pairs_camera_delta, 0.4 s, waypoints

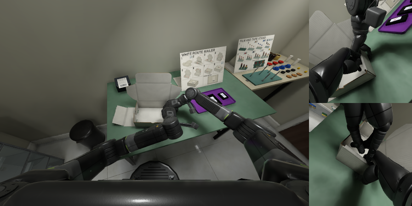R 108 78 730, -4 62 78, -100 -1 -4, 28, tips 14 27 124, 21 71 125, 4 68 125, -13 68 122, -27 70 110. L 97 96 641, 2 45 89, -4 89 -45, 0, tips 19 -71 111, 20 -99 126, 4 -42 121, -13 -71 121, -27 -73 110. Base. Head 0 52. Camera 643, 0 -62 -79

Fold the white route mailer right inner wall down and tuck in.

R: position x=+1 y=-3 z=-3 rotation rx=+0.0 ry=-2.8 rz=-3.5 grip=-1 thumb thumb_x=+0 thumb_y=+0 thumb_z=+0 index index_x=+0 index_y=-3 index_z=+0 middle middle_x=+0 middle_y=-1 middle_z=+0 ring ring_x=+0 ring_y=+0 ring_z=+0 little little_x=+0 little_y=+0 little_z=+0 | L: position x=+0 y=+4 z=+2 rotation rx=-2.6 ry=-0.8 rz=+0.6 thumb thumb_x=+0 thumb_y=-1 thumb_z=-1 index index_x=+1 index_y=+16 index_z=+3 middle middle_x=+0 middle_y=+0 middle_z=-1 ring ring_x=+0 ring_y=+0 ring_z=+0 little little_x=+0 little_y=+0 little_z=+0 | base forward=+0 left=+0 turn_left=+0.0 | head pan=+0.1 tilt=+0.0
